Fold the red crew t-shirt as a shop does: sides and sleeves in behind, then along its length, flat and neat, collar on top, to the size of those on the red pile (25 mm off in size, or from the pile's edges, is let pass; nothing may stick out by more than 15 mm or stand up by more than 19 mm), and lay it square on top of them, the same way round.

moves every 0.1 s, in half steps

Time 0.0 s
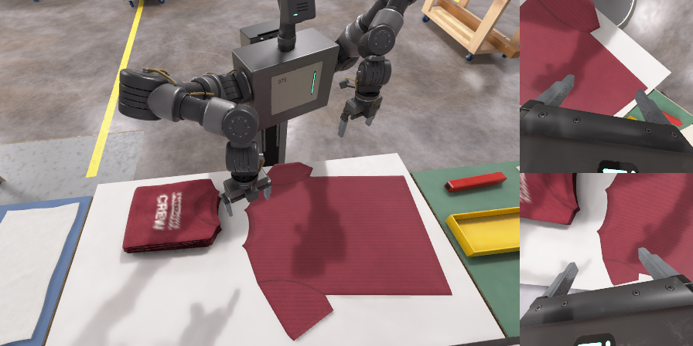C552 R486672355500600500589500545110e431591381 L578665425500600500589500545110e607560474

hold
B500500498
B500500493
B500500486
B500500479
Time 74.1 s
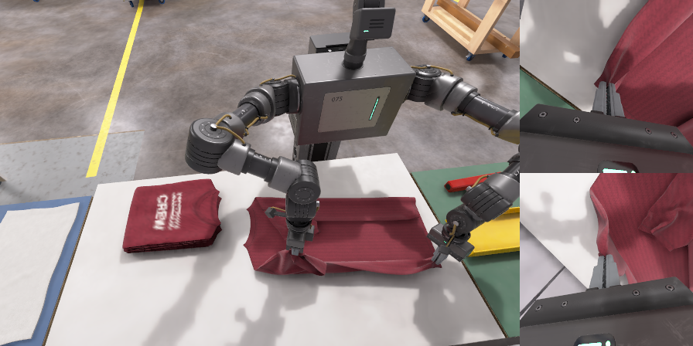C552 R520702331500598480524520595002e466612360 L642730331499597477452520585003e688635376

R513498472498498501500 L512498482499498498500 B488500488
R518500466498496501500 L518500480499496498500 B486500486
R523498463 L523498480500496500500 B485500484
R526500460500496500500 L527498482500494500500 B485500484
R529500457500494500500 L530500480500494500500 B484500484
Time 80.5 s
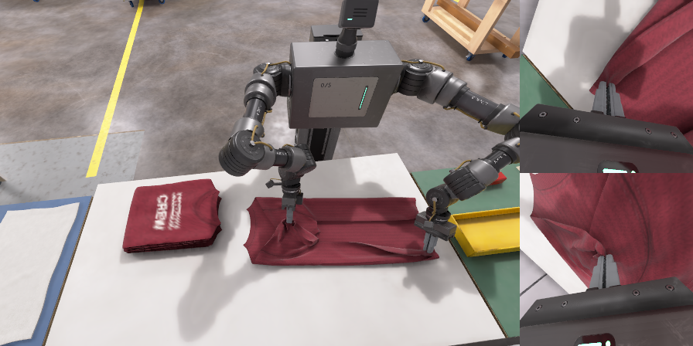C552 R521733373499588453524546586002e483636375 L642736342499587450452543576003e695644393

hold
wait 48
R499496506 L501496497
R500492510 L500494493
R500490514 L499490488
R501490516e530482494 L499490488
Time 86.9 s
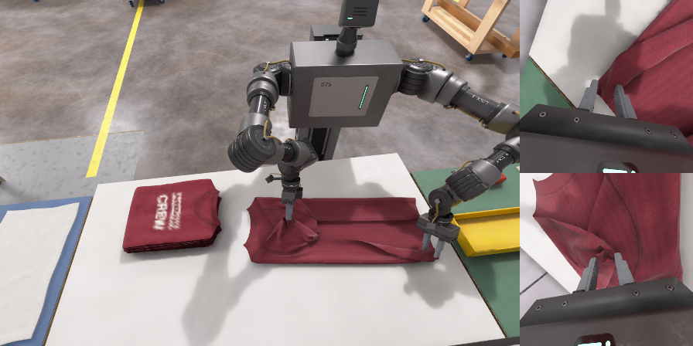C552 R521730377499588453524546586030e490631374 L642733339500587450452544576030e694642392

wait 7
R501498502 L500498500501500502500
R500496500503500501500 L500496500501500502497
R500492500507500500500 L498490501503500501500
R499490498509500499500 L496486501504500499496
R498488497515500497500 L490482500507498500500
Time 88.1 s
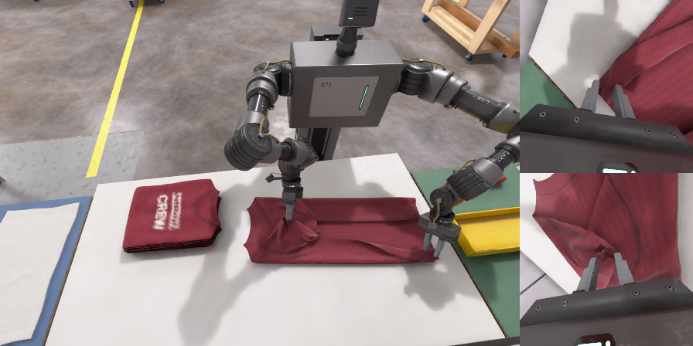C552 R522729377499590456524543587030e487629374 L642732339499587452452542577026e694641392

R497486495519502497500 L486480500510498500497
R497482492524502496500 L479478505513496501500
R498480489527502494500 L470476506516496502497
R497482488530504492500 L463480506516496502500
R494484484532506490500 L456480506516494502497
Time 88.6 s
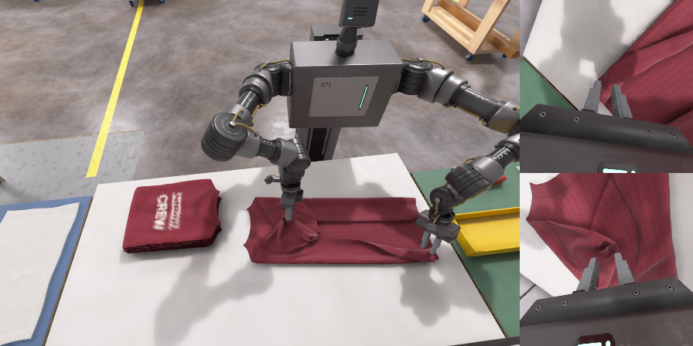C552 R521725375502597475527524593030e470624380 L636727340499592461449533579020e688636388

R494488484534506489500 L450482507516494502500
R496488483534504489500 L445484508517492500497e442480467
R496490483535504488500 L441488509517492500500e437478468
R493490483537504490500 L436490509517492503497
R493494483537506490500e492500503 L435494510517492503500
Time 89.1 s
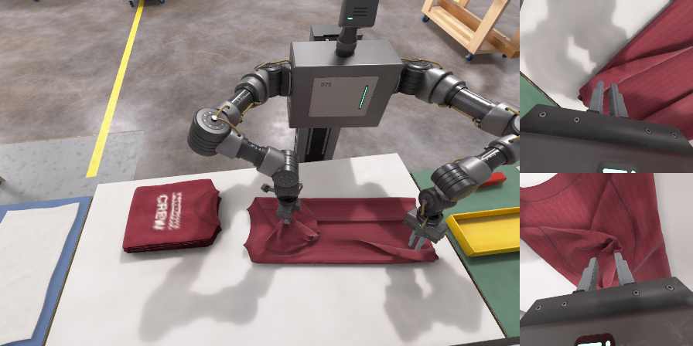C552 R519723371509599504532494595030e462624383 L623723342500596474444522580011e675631380

R493496483535504491500 L433496509516492502500
R496498483535504491500 L433498509516492502500
R494500484535504491500 L432502510516490502496
R495504486535502491500 L432504510516490502500
R497506488532502490500 L435506510514492500500
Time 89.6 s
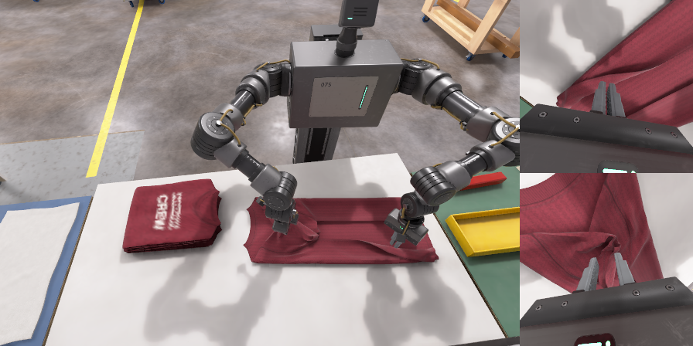C552 R518722367517593532533464587030e465626381 L607723344500599486437510577005e659632374

R496508491530500492500 L437508511513492501500
R497508492530500492500 L439512510510492500495e436504488
R499510496529500493500 L443514509510492500500e436500490
R501512497527500494500 L448516509509494499500e444506492
R501516502523498494500 L454520507507494500500e452516494
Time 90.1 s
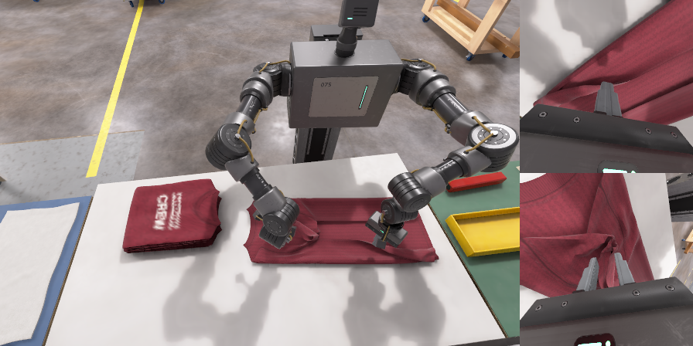C552 R518724365523581554530441575030e476633377 L593726346500600496433503574000e644633371

R502518503521498495500 L458522506507496500500
R504518507517498496500 L469522504506496501500
R504518509512498497500 L476524504
R504516509508498497500 L485520503
R504514509505498497500 L488516503500500500500
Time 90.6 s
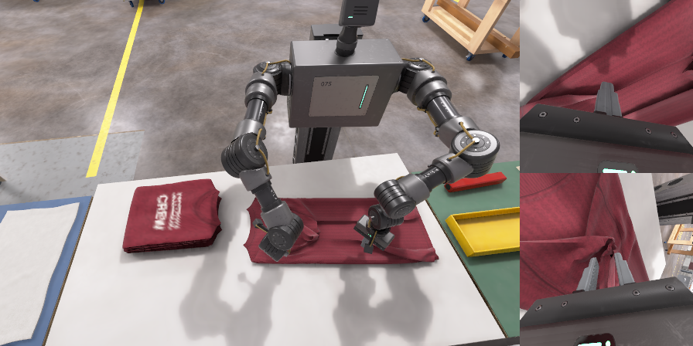C552 R518728366525573564527431568030e485638374 L586731347500600500431500572000e636638370

R503510508503498498500 L494510502
L498508501
R499502503502500499500
hold
hold
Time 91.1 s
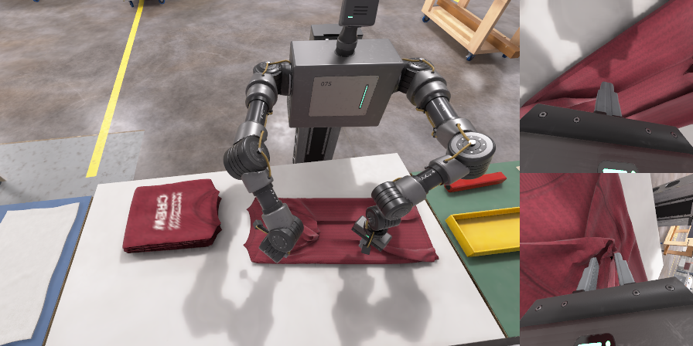C552 R519730368526571566525429566030e486640374 L585733347500600500431500572000e635639370

hold
R501502502 L500508500
R502506503 L503514501
R504512507 L506520501
R504512507 L507518500
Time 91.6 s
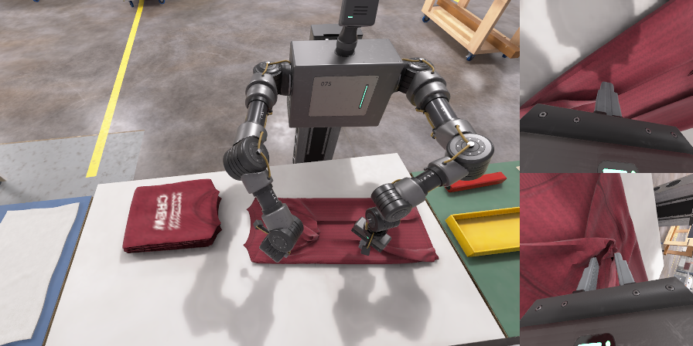C552 R519731368526571566525429566030e486641374 L585735347500600500431500572000e635641370

R503512508 L510514500
R503508508 L513508501
R504506509 L521502503
R505502511 L528502503
R505500511 L537500501
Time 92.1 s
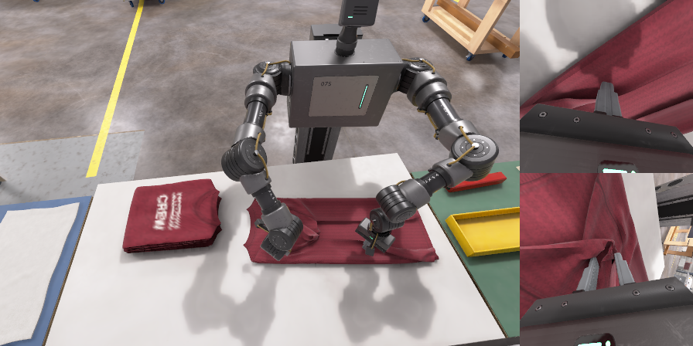C552 R520733371526571566525429566030e484642374 L590737347500600500431500572000e639642370

R505498511 L542500501
R505496511 L543500503
R502498511500500500494 L543500503
L543500503
R501500502500500500488 L543498503
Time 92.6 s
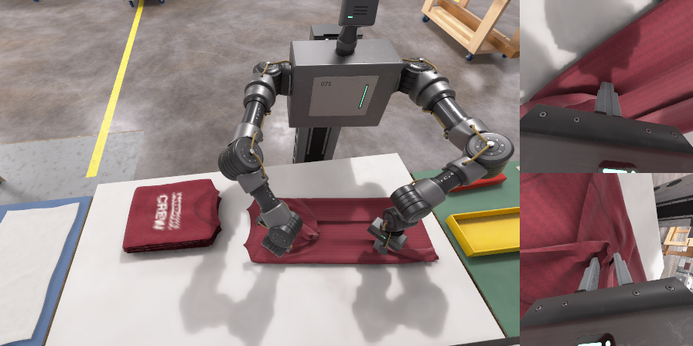C552 R521733373526571566525429566027e482642375 L599737348500600500431500572000e648641371

L543500503
R501502497500500500494 L543500500
R498502497 L543500500
R498502497500500500496 L543500500
L542500501
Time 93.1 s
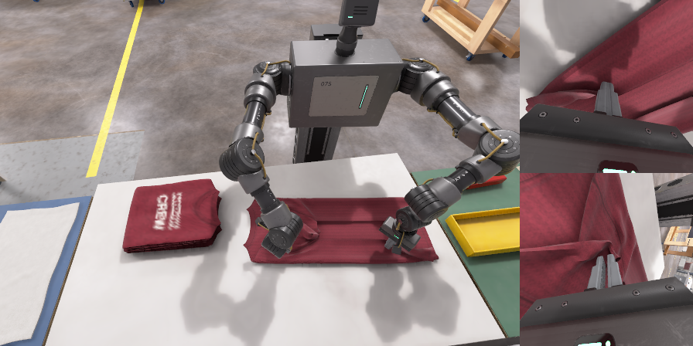C552 R520733372526571566525429566007e483642375 L609737348500600500431500572000e657641373

R499502498500500500493 L543500500
R498502497 L543498500
L543498500
L543500500
R500500500 L542500498
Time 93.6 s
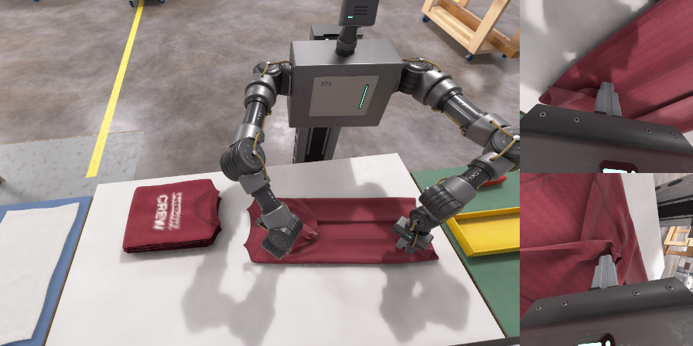C552 R520734371526571566525429566000e483643374 L620737348500600500431500572000e666640376

L542500498
L543498500
L543500500
R500500500 L543500500
Re499500498 L543500500e527490511
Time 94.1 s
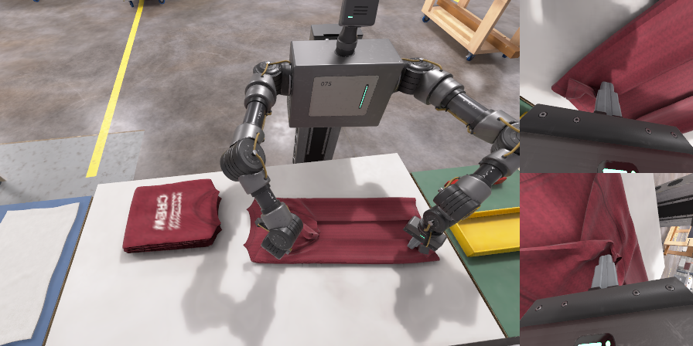C552 R520734371526571566525429566000e483643374 L631737348500600500431500572000e674639379

L543498500
L543498500
L543498500
L543500500
L543500500
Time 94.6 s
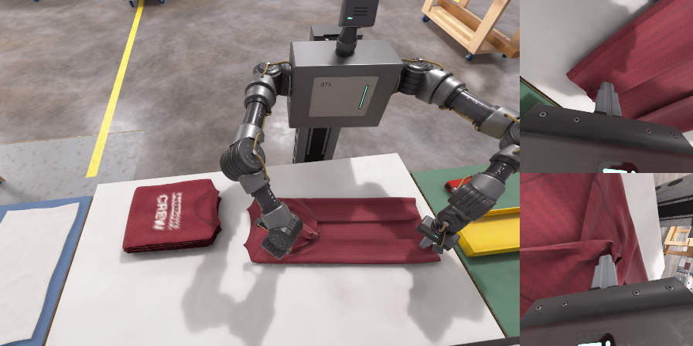C552 R520734371526571566525429566000e483643374 L640737348500600500431500572000e681638383

L543500500
L543500500
L539500500
L537498501
L527498501
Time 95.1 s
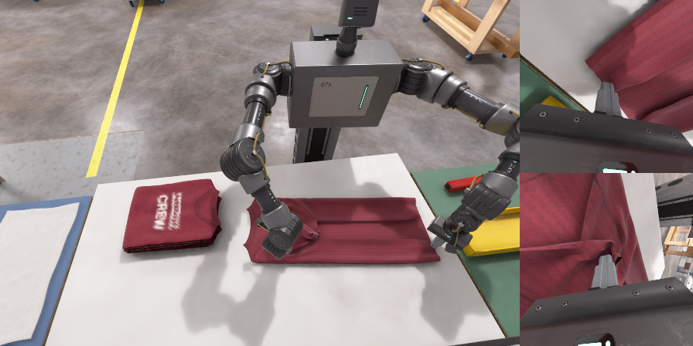C552 R520734371526571566525429566000e483643374 L650737348500600500431500572000e687638387

L518498502
L512492504
L510484508
L508470512
L503460515
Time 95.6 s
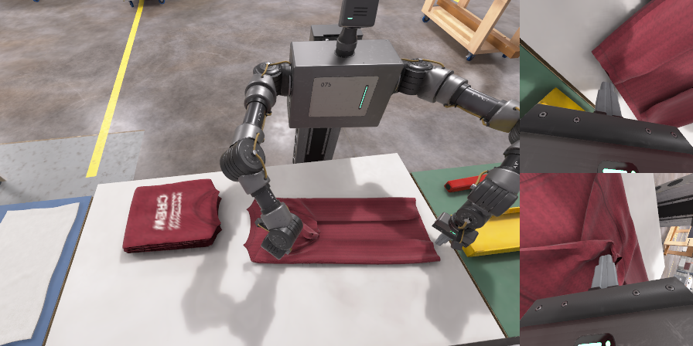C552 R520734371526571566525429566000e483643374 L654733350500600500431500572000e690636389

L497454514
L495458511
L496474505
hold
hold
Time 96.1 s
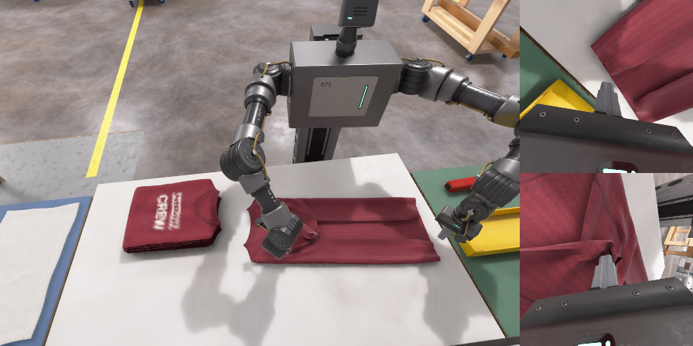C552 R520734371526571566525429566000e483643374 L653727351500600500431500572000e692631391

hold
R498500501497500502500
R496500501494502506500
R491500501488506511500
R489502502483508514500
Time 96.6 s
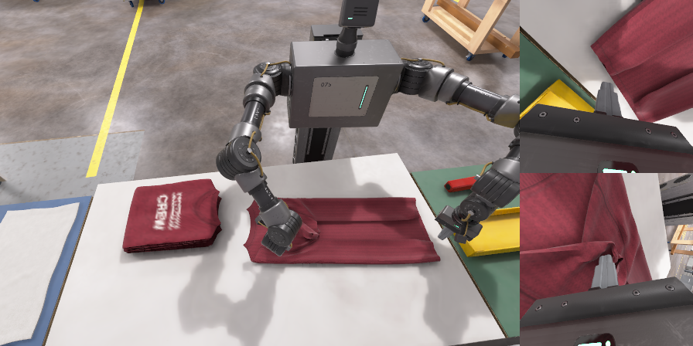C552 R519734371524575562530434569000e480642375 L653727351500600500431500572000e692631391

R488502503480508516500
R488502503481508518500
R489502502481510518500
R491502504481510518500 L501500502
R493502507481510515500
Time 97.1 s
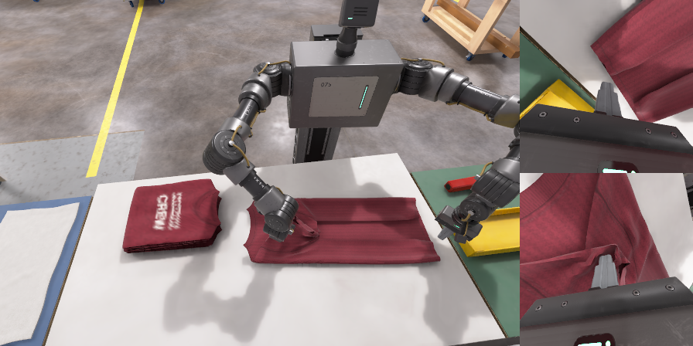C552 R517734372516587547544452576000e470639378 L653727351500600500431500572000e692631391

R492502510481510515500
R493502514484512516500
R494502516486512515500
R498502518489512512500
R501502516491512511500
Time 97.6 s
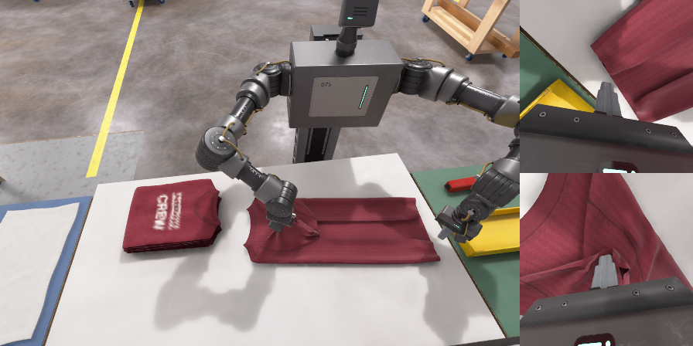C552 R515735376509594534556467576000e465637380 L653727352500600500431500572000e692631391

R502500518495512511500
R503500519497512509500
R506500520498510508500
R508500519499506506500e508494497
R512500518499504503500
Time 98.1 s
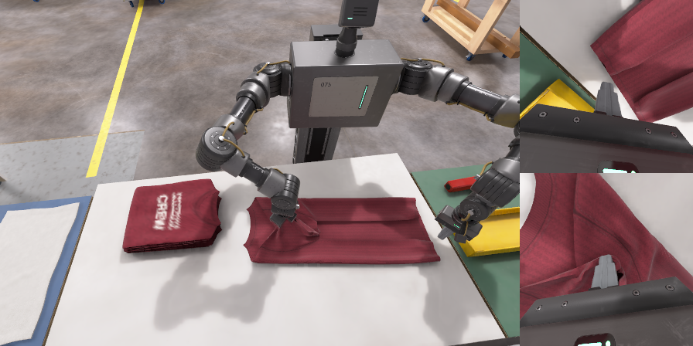C552 R517735380506595531564473572000e465637380 L653727352500600500431500572000e692631391

R514498517
R517498518
R517498518
R517500515
R518500512497500499500
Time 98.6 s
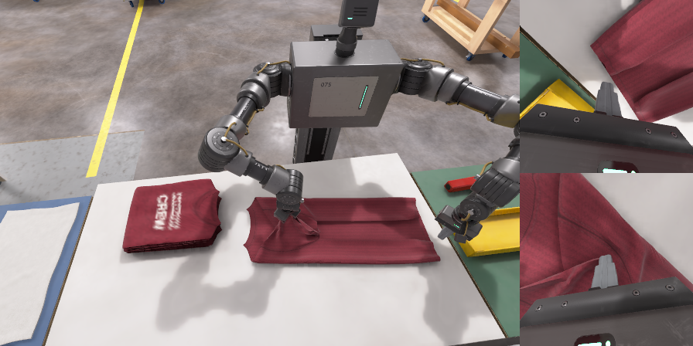C552 R521735384505595531564473572000e467637380 L653727352500600500431500572000e692631391

R518500509494500499500
R516498509493500500500
R512500507493500500500
R508500504
hold
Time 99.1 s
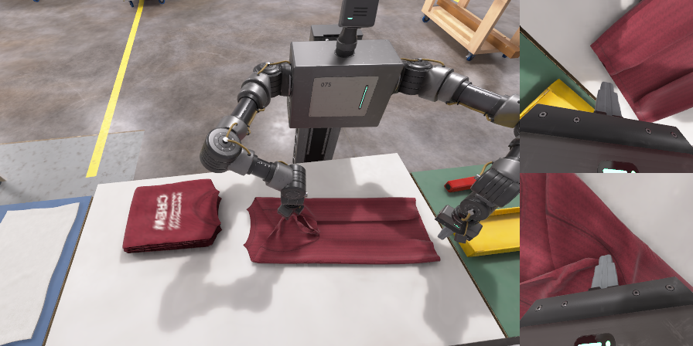C552 R524735386506596526564477573000e468637379 L653727352500600500431500572000e692631391

hold
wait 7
R501500497497500499500 L500498500
R501500494496500498500
R502500489494500494500 L500496500
R503500486490498492500 L498494501500500500510
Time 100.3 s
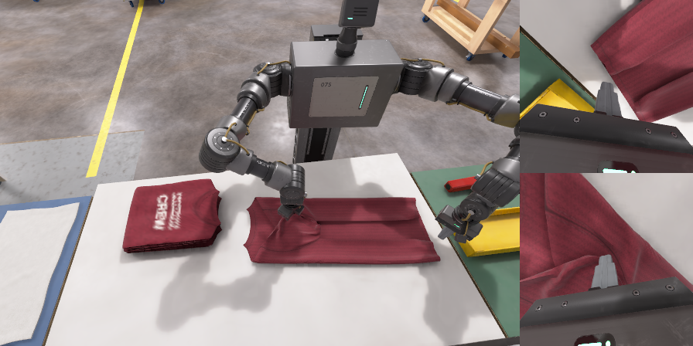C552 R524735384508597523564477574000e467638380 L653726352500600500431500572000e692631391

R505500479486498490500 L498490501500500500506
R508500476483496490500 L497490499500500500507
R514500471483496490500 L497488499
R520502469483496490500 L497486499500500500506
R529502468484496491500 L496484501
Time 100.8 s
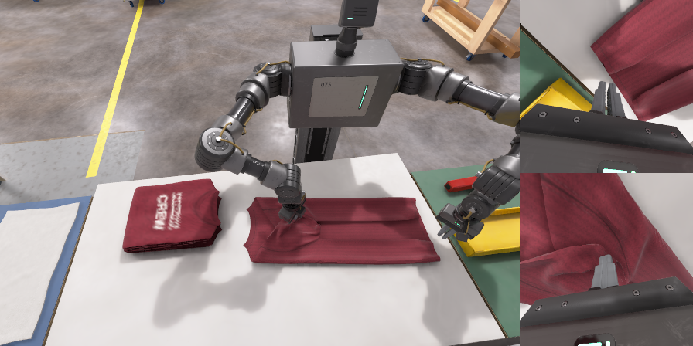C552 R527735378516598511559482578000e463638381 L653723351500600500431500572006e692630391

R535502469487494495500 L494484502500500500504
R538502470489492498500 L489482502
R538502467492490498500 L488482501
R537502465496488498500e537494483 L484482501
R534502465501486497500 L482482502502502499504
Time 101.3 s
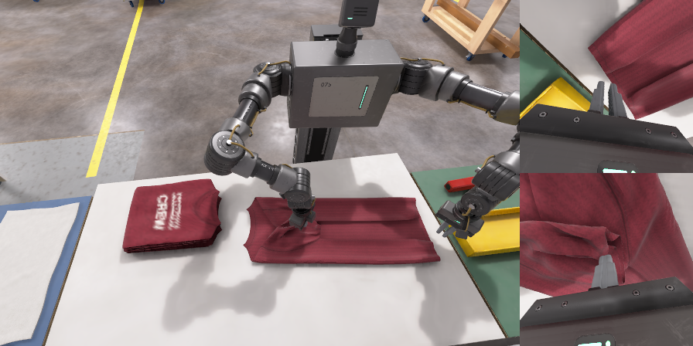C552 R535736371517598506554486583000e470639378 L650720352500600500431500572009e691627391

R535502469502486499500 L479482502
R536504478504486499500 L479484502500502500503
R539504490509484499500 L475486502
R540504499512484497500 L475486502
R542504508512484497500 L472486502e482484491
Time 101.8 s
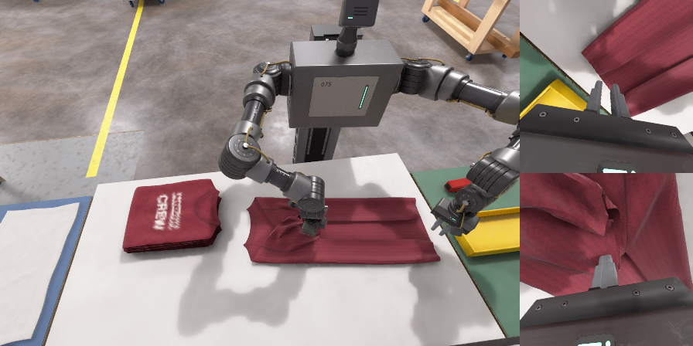C552 R546737367518597515541479589000e481640375 L644716352500600500431500573016e688625389

R541504514511484498500 L469486501500502500505
R537502523506486498500 L466488504
R533498528503486498500 L467488505500502500503
R530488523494486499500 L466490504e475484488
R525476512488484501500 L463490503e471472489
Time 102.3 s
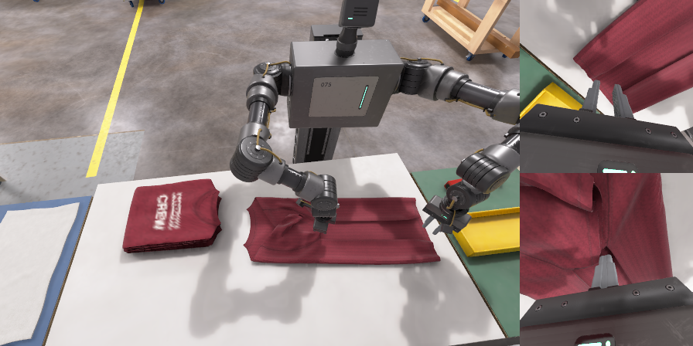C552 R554736371517597518530477593000e489641373 L636713353500600500432500574024e683622386

R517466503485482503500 L463490503500502500500
R507464500485480503510 L462490504500502500504
R501464494486478505506 L459492504
R497466488488478503508e516456502 L459494504501502502503
R495466479488480503500e514456503 L459494504
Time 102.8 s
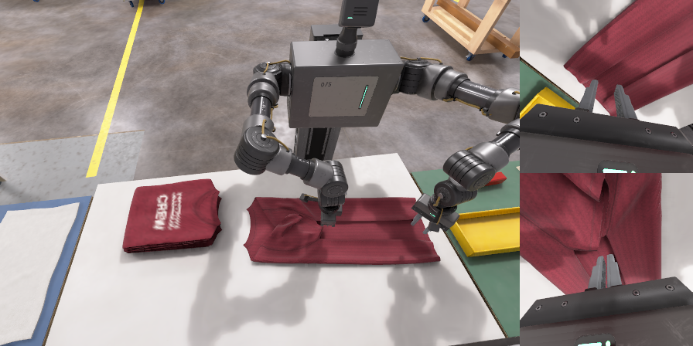C552 R555728370512599510513489598006e493632373 L627711353500600500434500575031e676618383

R493466476489480502505 L459494504500502500500
R493468471489480502500 L456494503
R492466467489478502504 L453494502500502500504
R490468463492478503500 L453496502
R490470461492478503505 L455496504500502500500
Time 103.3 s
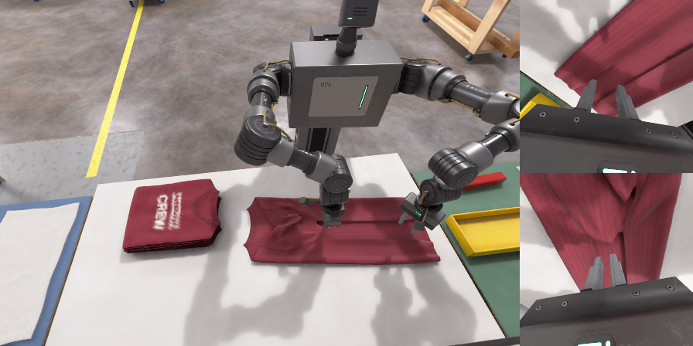C552 R553720362509600503496497600019e494623374 L616710354500600500434500575035e668618379

R489472459493480504500 L456496503
R489476459493480504504 L455496504500502500504
R488478460495480503500 L453498502
R488480457497480502504 L452498504
R488484460497480502500 L453498502500502500500
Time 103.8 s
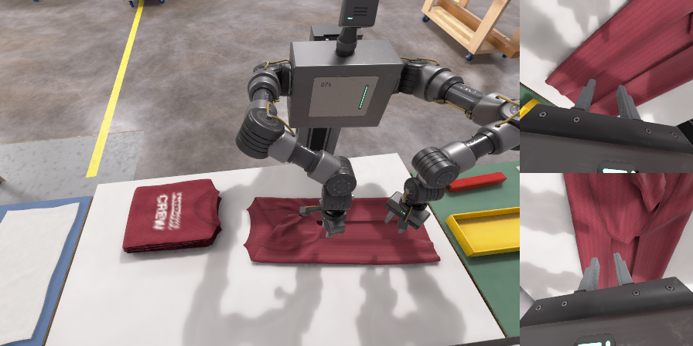C552 R551714352506600500479501598027e496618375 L605709354500600500435500576039e658618376

R489486462497480502504 L453496502500502500504
R488488465498480504500 L453498502e458496492
R488488465499480503503 L453498502e457494493
R485490464499480503500 L453498502500502500500
R483490461499480503504 L453498502500502500503
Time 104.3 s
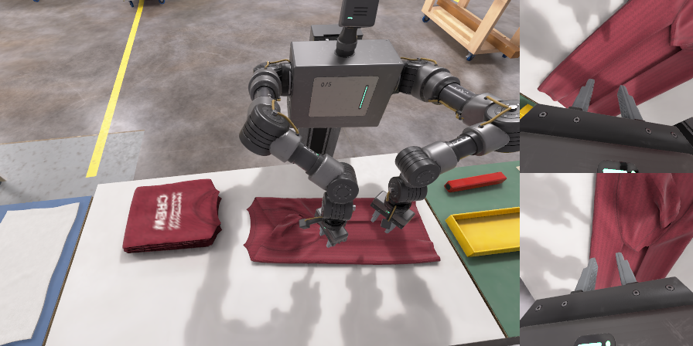C552 R548712343504600500463501593038e499616375 L594709355500600500436500577046e648617374

R483490461499482503500 L453500502
R483490461499482503503 L456500503
R483490461498482501500 L458500502
R480492460498480501504 L463500503
R479494459498482501500 L468500502
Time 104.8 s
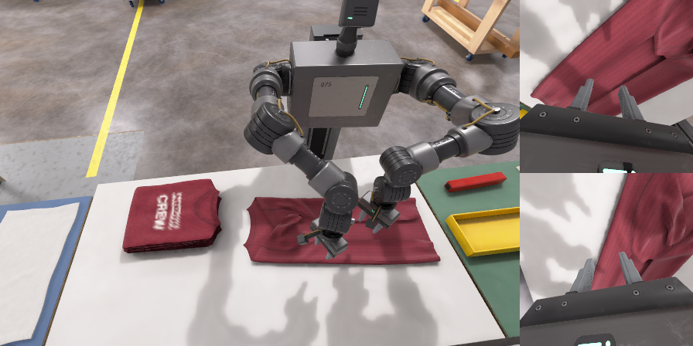C552 R544709335502600500450501587045e502615376 L585709355500600500437500577046e639618373

R480496460499482503503 L472500502500500500503
R483496461499484503500 L477500501
R484496465499486503500e515514497 L478500500
R487498473498488501500e511518495 L484498501
R489500481500492500500 L487500502
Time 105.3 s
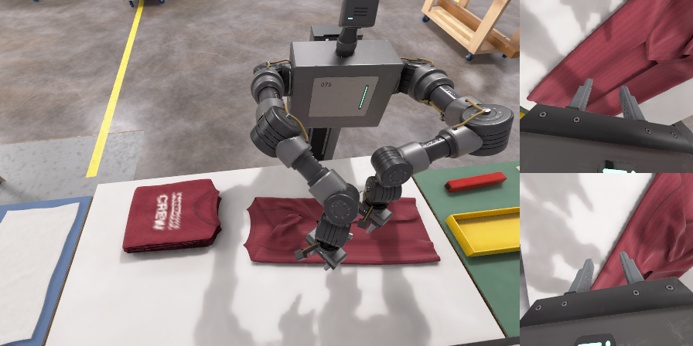C552 R540709325501600500438500579048e506617375 L579709355500600500437500577049e633618373

R492500484500494500500 L491498501
R495500489498496501503 L494500499
hold
L500500500
hold
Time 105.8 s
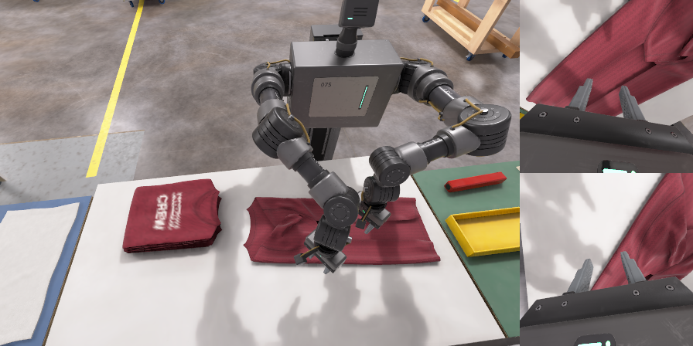C552 R539709324500600500436500577051e507618375 L578709355500600500437500577049e632618373

hold
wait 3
R494500506500504500496
R489500512500506500489
R482502524502512499500
R475506534502516499490
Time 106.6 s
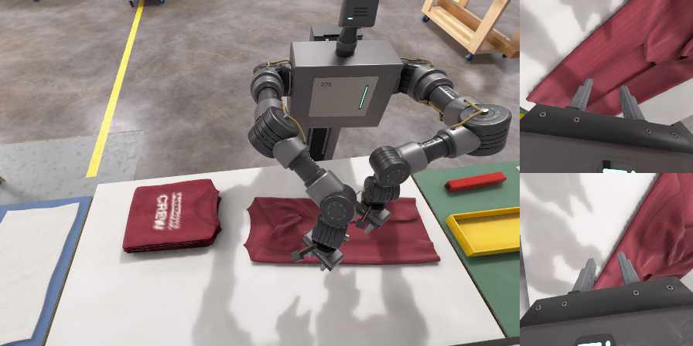C552 R537709326500600500440500580040e503617375 L578709355500600500437500577049e632618373

R465510545503522501500
R461512553503524501492
R460514556504526499500
R462518555506526501493
R463520552506524501500
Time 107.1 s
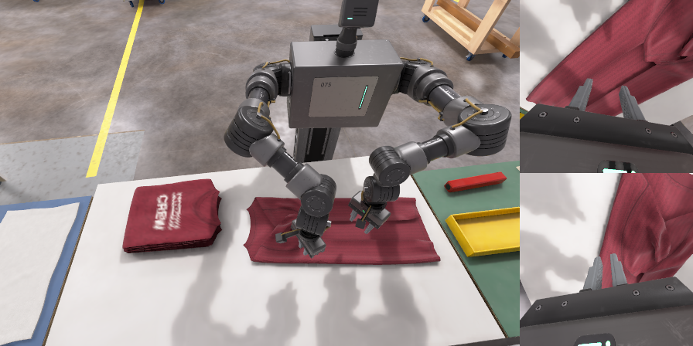C552 R528712337500600502457498590015e488618376 L578709355500600500437500577049e632618373

R468522548506522501495
R470524545507520500500
R471526543508518502500
R475528541508516502500
R478530539508514502497
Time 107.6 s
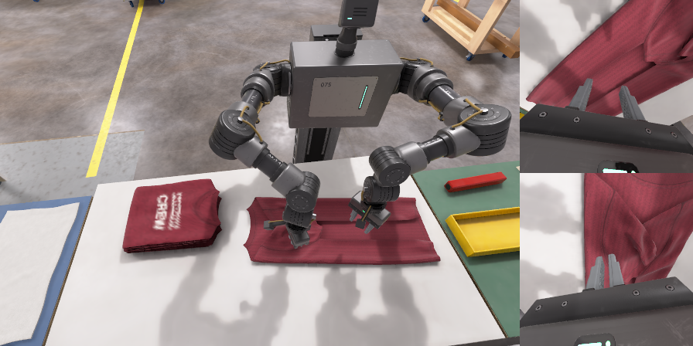C552 R521718348500600507472493596010e477622378 L578709355500600500437500577049e632618373

R479532533508514502500e482516502
R483532528508512502495
R484536526507510500500
R487538523507508500500
R489538519507506500500
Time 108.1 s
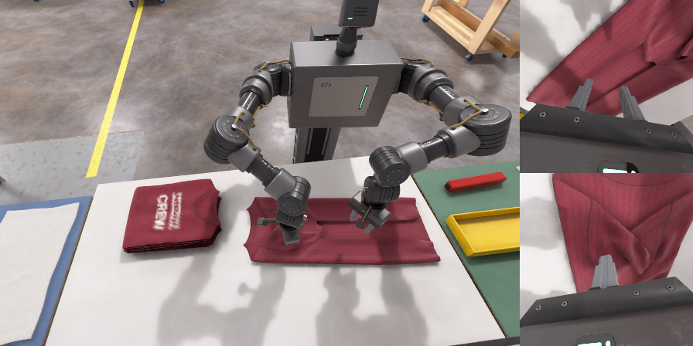C552 R516726355500599514481487597000e473627378 L578709355500600500437500577049e632618373

R491536516506504501500
R495534511503504501500
R497528507503502501500
R498520504
R498512501
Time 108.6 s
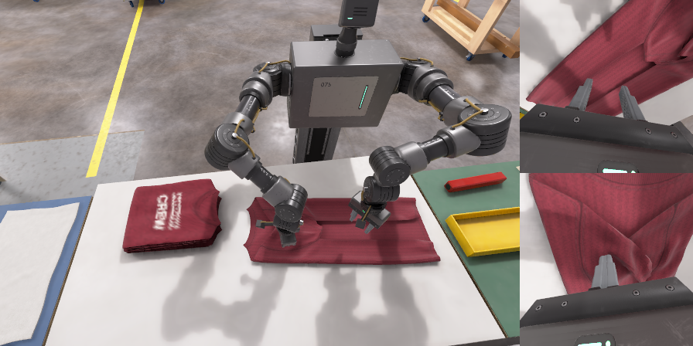C552 R515734358500599517484483597000e473633377 L578709355500600500437500577049e632618373

R498508504
R498506504
R495506511
R495508513
R492506520502500499500
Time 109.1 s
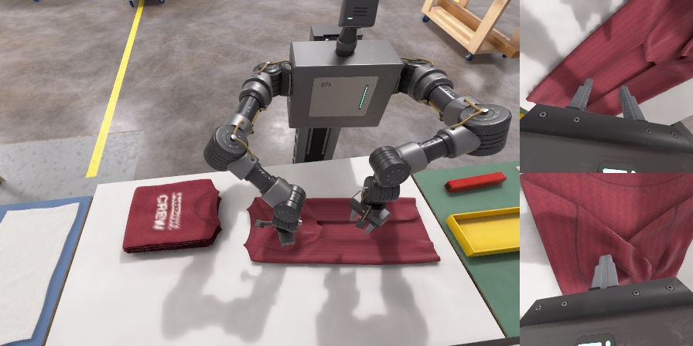C552 R514736359500599517484483597000e472634378 L578709355500600500437500577049e632618373

R491504523
R493500529504500499500
R494500531506500501500
R497500531506500501500
R500500529504500499500
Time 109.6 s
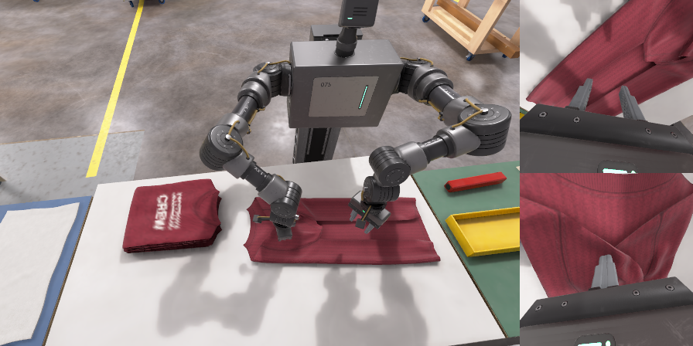C552 R512736366500598520484480597000e469635379 L578709355500600500437500577049e632618373

R507500529504500499500
R512500528
R516500528503500501500
R518500527504500499500e508500497
R518500527e512496497
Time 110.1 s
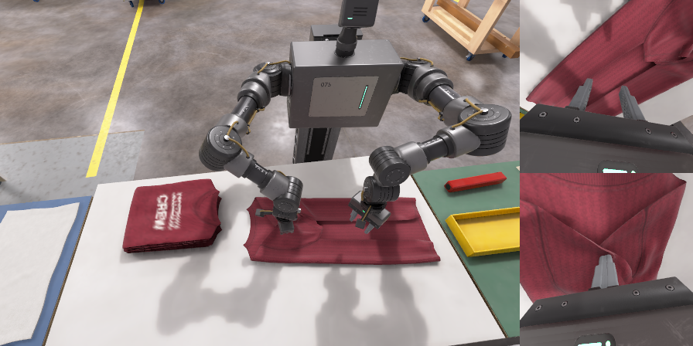C552 R515736372500597522484478596000e468635379 L578709355500600500437500577049e632618373

R518500527503500501500e509500496
R521500527503500501500e509506496
R522500526e509508496
R522498526503500501500e508504494
R520498525e509502496
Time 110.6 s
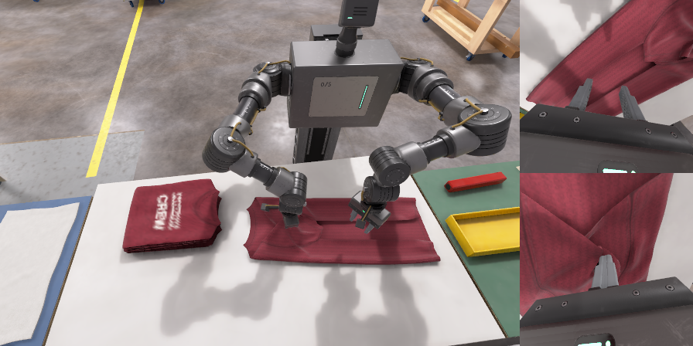C552 R519736378500597525484476596000e471636378 L578709355500600500437500577049e632618373

R516500528502500499500e503502498
R511500527502500499500
R505500528
R499500530
R492500532
